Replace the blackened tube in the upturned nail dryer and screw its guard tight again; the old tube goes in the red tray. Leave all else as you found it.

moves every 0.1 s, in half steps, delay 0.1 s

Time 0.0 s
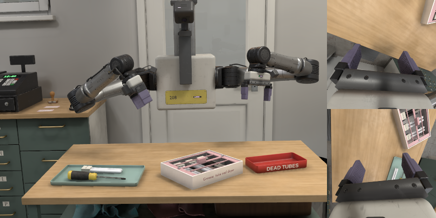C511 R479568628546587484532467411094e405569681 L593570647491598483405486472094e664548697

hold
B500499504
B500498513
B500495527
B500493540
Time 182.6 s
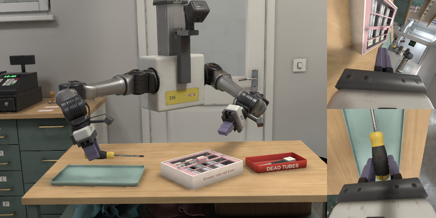C511 R447601570534594503509500400033e406559647 L551592601437550441464413466000e606585704

R610498505499472498500
R612496505499470498500
R611496503500472500500e562498457
R611496503502472499500e566496462
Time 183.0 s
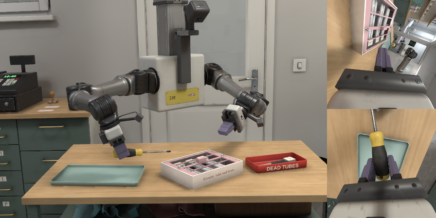C511 R469601571533594509528500404033e417559638 L551592601437550441464413466000e606585704

R609496503499472498500
R609498503499472498500 L500500500
R609498503500472500500
R610498505500472500500
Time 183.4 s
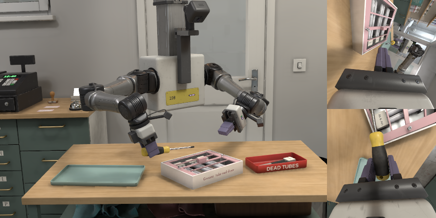C511 R493600572530594516547500412033e434560630 L551592601437550441464413466000e606586704

R610496505500472500500
R609496508500474500500
R605496515500476500500
R591492532499484498500
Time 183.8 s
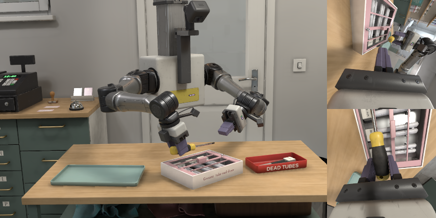C511 R517600574526594522564500424033e454560625 L551592601437550441464413466000e606586704

R574482545498494501500
R544456537497498503500
R523430522493500506500e510458499 Le501500502
R517418516490500509500e514448498
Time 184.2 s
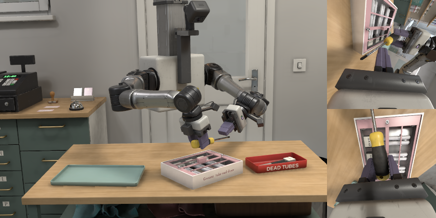C511 R531591582522595520568500427033e458555625 L551592601437550441464413466000e606585704

R523420520489500512506
R529428529489500514500
R535432534489500514506
R537434533489500512500
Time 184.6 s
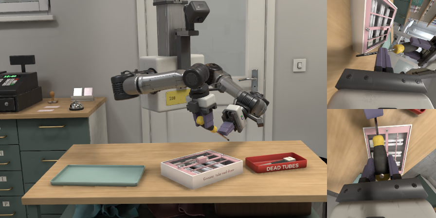C511 R536576586513598513568500427032e464545625 L551592601437550441464413466000e606586704

R537432533491500511500
R540444538491500511500
R546458543489500512500
R543474540490500509500
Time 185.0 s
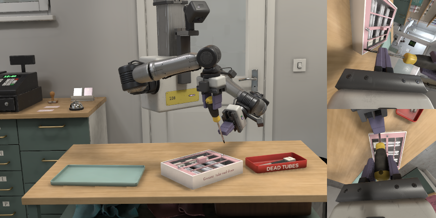C511 R544563594504600504568500427032e472537627 L551592601437550441464413466000e606586704

R534488532493500506500
R518496518
hold
R500500500
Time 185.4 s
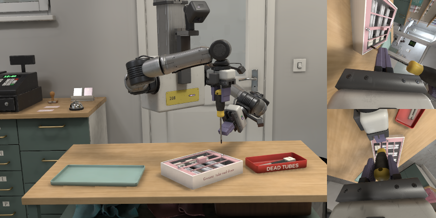C511 R550561600500600500568500427032e476535627 L552592601437550441464413466000e606586704

hold
hold
hold
hold
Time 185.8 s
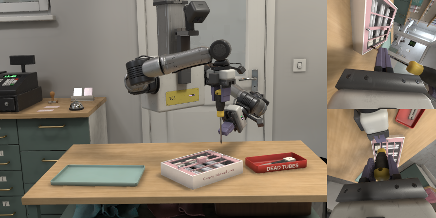C511 R550561600500600500568500427031e476535627 L552592601437550441464413466000e606586704

R496500493502494499490 L502500506498502494500
R493504483502490499500 L506500513494506487510
R495512468500484500500 L511502522492510479507
R500520458498478501500 L512502528492512473508
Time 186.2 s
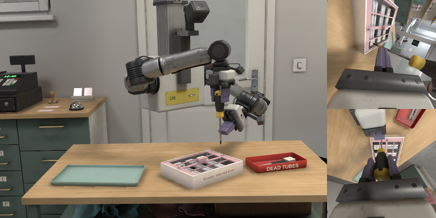C511 R549563595500600501575500434031e477536627 L553592605440555442452417472003e609585705

R503518462500480500500 L515502531492514471500
R505512474500480500500 L515502531492514471505
R502506487500452500500 L515502531489514470500
R501504498499420498500 L513502530490514472500
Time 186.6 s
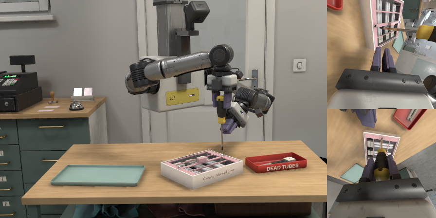C511 R550565590500600501588501452031e480538627 L556593610446562443434427482008e616582709

R500502500499406498500 L511502524493512477500
R500502500498402501500 L509500516495508485500
R500502500498400501500 L504500507498504492500
R500502500500400500500 L501500502499502498505
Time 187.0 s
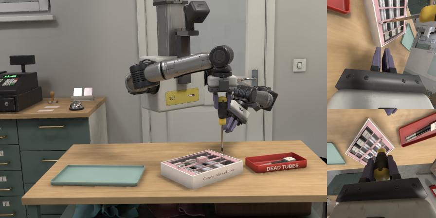C511 R550566590500600500597500522031e480539627 L558593614451566444425435489008e619580710

R500502500500402500500
R500502500500408500500e500496500
R500500500500442500500
L500500500500500500505
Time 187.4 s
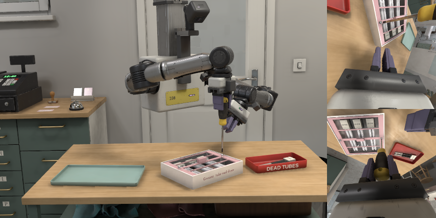C511 R550566590500600500567500574031e479539627 L558593614450566444425435490013e619580710

L500500500500500500497
R500500500
R500500500500500500500
hold
hold
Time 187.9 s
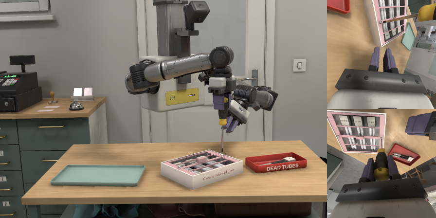C511 R550566590500600500566500575031e479539627 L558593614450566444425435490010e619580710

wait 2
R502502499
R501506498
R501508498
R500510500
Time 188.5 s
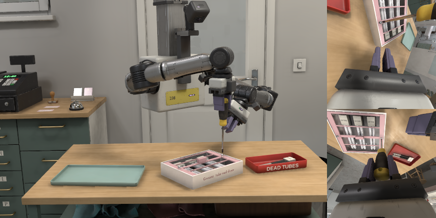C511 R550567590500600500566500575031e480539627 L558593614450566444425435490010e619580710

R500512500
R500514500500506500500
R500510500500544500500
R500510500500586500500 L501502502499500498504
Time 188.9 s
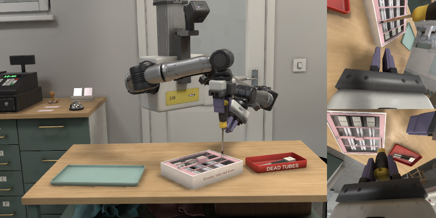C511 R550569590500600500576500566031e479540627 L558593614450566444425435490010e619580710

R498510501500606500500 L496502509498502494500
R499510502500610500500 L492500517496506487512
R499510502500610500500 L489500526494510479500
R501510502500610500500 L485500536492514473510
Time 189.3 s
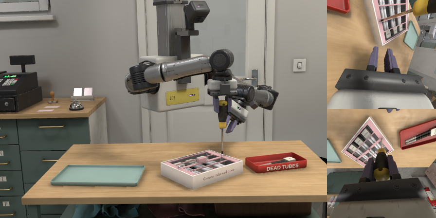C511 R550569590500600500600500491031e479540627 L556593617454569444419442495022e620578711

R501510502500608500500 L485500540491514469500
R501510502500610500500 L484500538489514470508
R499510502500610500500 L484500538489514470500
R499510502500610500500 L484500538491516469508
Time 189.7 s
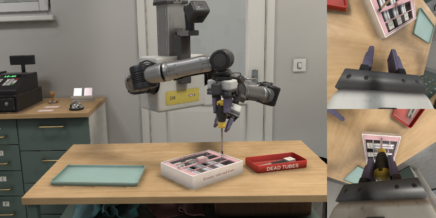C511 R550569590500600500554501416031e479540627 L553593626466574442407465510041e623574712

R501510502500610500500e496492501 L484500538491516469500
R501510502500610500500e494492502 L484500538491514469508
R501510502498610501500e498502499 L484500538491514469500
R501510502498610501500e498502499 L486500537492514471503
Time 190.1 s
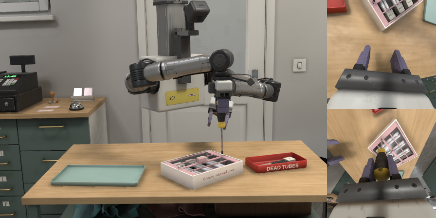C511 R550569590500600500485500401031e479538627 L550593633476576440403486521053e624569712

R500510500500610500500 L488500531493512477500
R500510500500610500500 L491498519495508483500
R500510500498610501500 L495500510497504490500
R501510502498608501500
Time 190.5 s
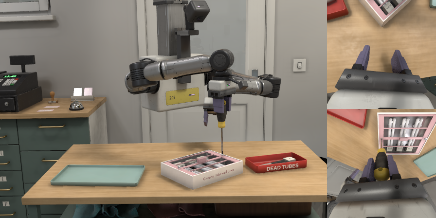C511 R550569590500600501417500444031e479537627 L548592638483576438404500527056e624565711

R500510500498608501500
R500510500500610500500
R500510500500612500500
R500510500498610501500
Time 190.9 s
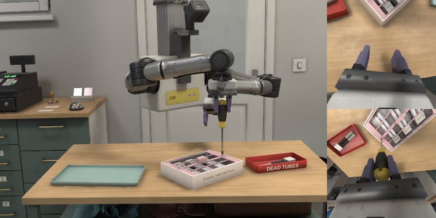C511 R550569590500600501405500532031e479537627 L548592638482577438404500527056e624565711

R500510500498610501500
R500510500498610501500e497490503
R500510500500610500500e497490503
R500510500500608500500e500498500
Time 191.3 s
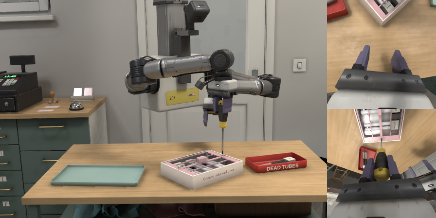C511 R550569590500600501449500586031e479535628 L548593638482577438404500527056e624566711

R500510500498610501500
R500510500498602501500
R500508500500564500500
R500508500500524500500
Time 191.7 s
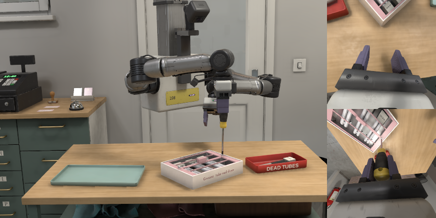C511 R550569590500600500514500599031e479534628 L548592638482577438404500527056e624566711

hold
L501500502
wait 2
R500500500
R500492500500494500500
R500490500500456500500
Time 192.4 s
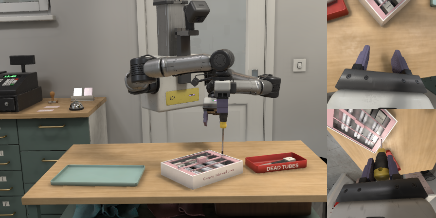C511 R550569590500600500515500599031e479534628 L548592638482577438404500527056e624566711

R500492500500416500500
R500498500500398500500
R501500502500394500500
R501500502500392500500
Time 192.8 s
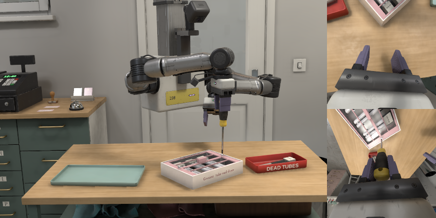C511 R550568590500600500455500589031e479535628 L548592638482577438404500527056e624565711

R500500500500392500500
R500500500500394500500
R500500500500394500500
R498500501500392500500
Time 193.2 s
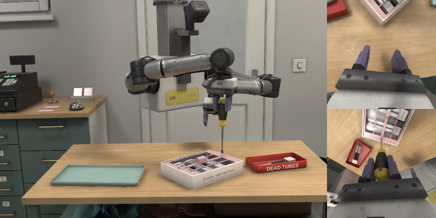C511 R550568590499600500402499520031e479536628 L548592638482577438404500527056e624565711

R498500501500392500500
R500498500502394499500
R500498500502394499500
R500500500500394500500
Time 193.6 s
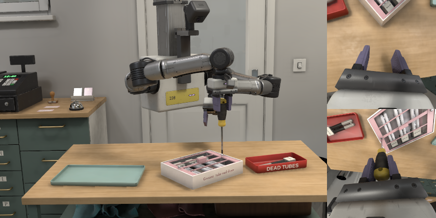C511 R550568590500600500418500443031e479537627 L548592638482577438404500527056e624565711

R500502500499392498500e498498499
R500500500500394500500
R498498499500394500500
R499500498500394500500
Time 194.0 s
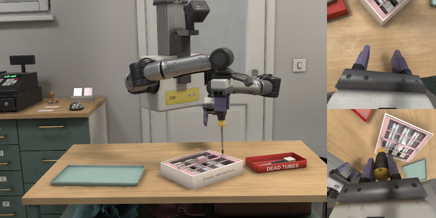C511 R550568590500600500474500403031e479537627 L548592638482577438404500527056e624565711

R499500498500392500500
R500500500500394500500
R500500500500394500500
R500500500500392500500
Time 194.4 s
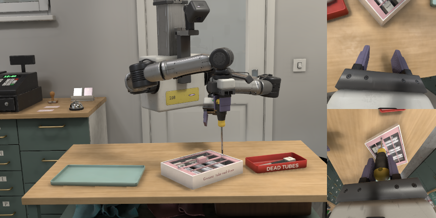C511 R550568590500600500552500414031e479539627 L548592638482577438404500527056e624565711

R500498500502392499500
R499498498502394499500
R501502498500402500500
R502508499498438501500
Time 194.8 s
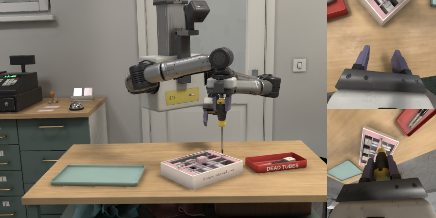C511 R550568590500600500597500478031e479540627 L548592638482577438404500527056e624565711

R501512502500484500500
R498510501500540500500
R500506500500586500500
R500504500500604500500
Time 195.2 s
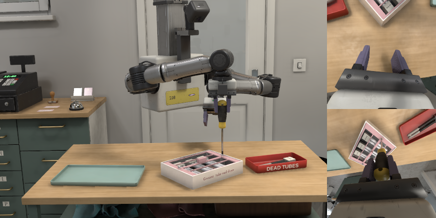C511 R550569590500600500597500474031e479540627 L548592638482577438404500527056e624565711

R501504502500608500500e498494501
R501504502500608500500
R500504500500610500500
R500504500500610500500
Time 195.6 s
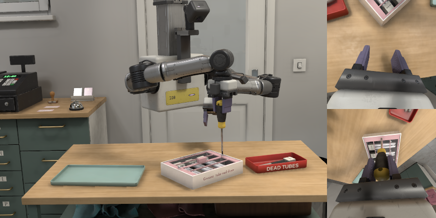C511 R550569590500600500549500413031e479539627 L548592638482577438404500527056e624565711

R501504502500608500500
R501504502498608501500
R501504502500610500500
R500504500500610500500
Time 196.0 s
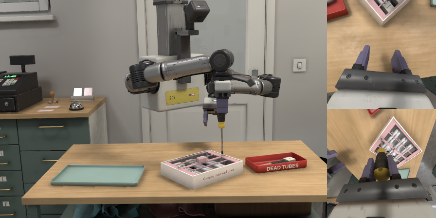C511 R550569590500600500471500404031e479539627 L548592638482577438404500527056e624565711

R500504500500608500500
R500504500500608500500e499490502
R500504500498610501500
R501504502498610501500
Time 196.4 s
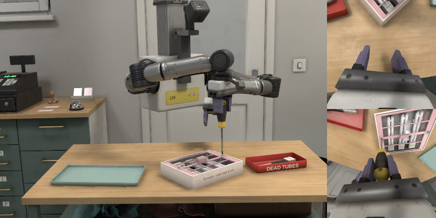C511 R550569590500600501411500455031e479537627 L548593638482577438404500527056e624566711

R500504500498608501500
R500504500500608500500
R500504500500608500500
R502504499500610500500
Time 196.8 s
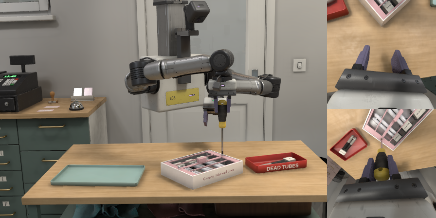C511 R550569590500600500410500543031e479536627 L548592638482577438404500527056e624566711

R502504499500608500500
R500504500500608500500
R500504500500608500500
R500504500500608500500
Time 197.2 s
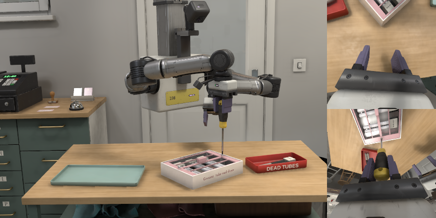C511 R550569590500600500468500595031e479536628 L548592638482577438404500527056e624566711

R500504500500602500500
R500504500500564500500
R500504500500524500500
hold
